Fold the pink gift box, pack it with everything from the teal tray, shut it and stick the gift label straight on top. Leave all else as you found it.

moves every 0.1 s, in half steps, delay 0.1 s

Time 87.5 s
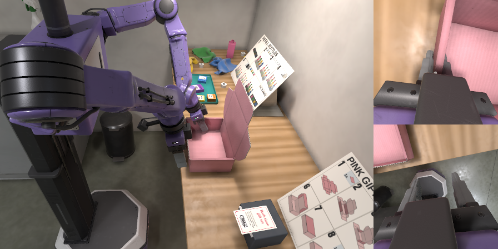C541 R506646377522598502507501400060e458545317 L535692462546589503507500400013e485577505

hold
hold
L500500500500500497520
hold
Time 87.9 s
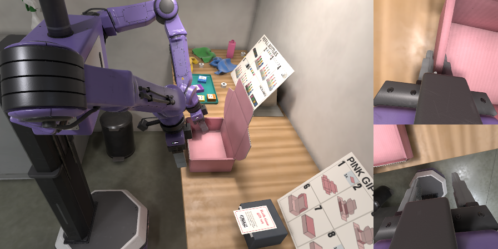C541 R506646377522598502507500400060e458545317 L536692462546589503506500400013e485577505

hold
hold
L497486500
L492448499
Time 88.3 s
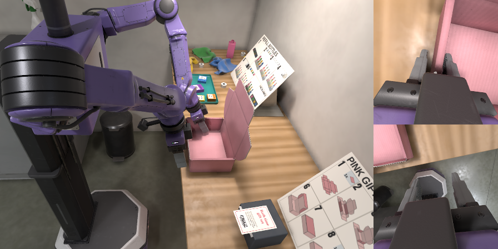C541 R506646377522598502507500400060e458545317 L536692462547588503507500400033e485577505

L486414502499500508500
L484390506499498527500e463412521
L482386513498498547540e459424532
L490400537496498548540e456452556
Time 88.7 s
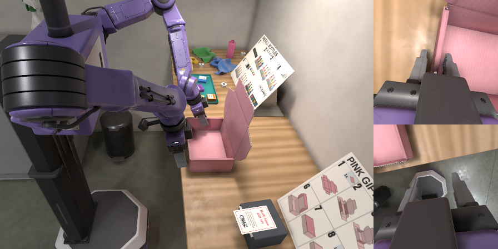C541 R506646377522598502507500400060e458545317 L534680463542591503507501400033e482569506

L502418570494500542540e453476577
L509446613495502528525e448500597
L514470649496500517500e440512606
L505490672498494507500e433518607
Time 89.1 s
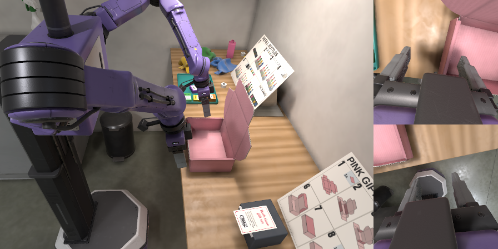C541 R506647377522598502507501400060e458545317 L534668473523597502507500400094e475563516

L494502681500488503500e427518602
L480510683500482500500e418520598
L470514683500478500500e414528594
L463516684500476500500e409530588
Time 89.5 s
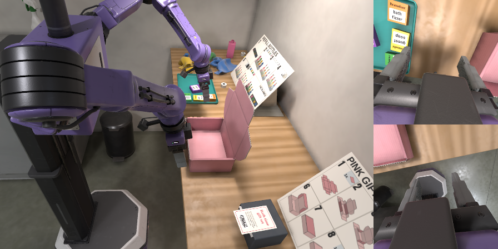C541 R506646377522598502507501400060e458545317 L534668496521598502512499401094e465565532

L460518684501476502500e409534578
L462520677501476502500e415538567
L465526666501478502500
L475546634501482502500
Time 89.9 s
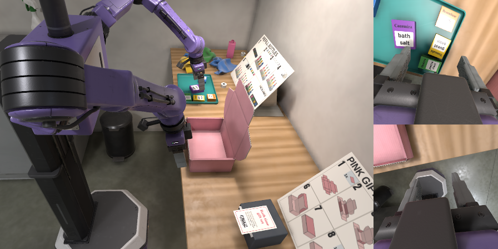C541 R506646377522598502507500400060e458545317 L528671526520598504525499403094e451570544

L488568600
L495564562
L500544531
R502500499 L500520513502498499500
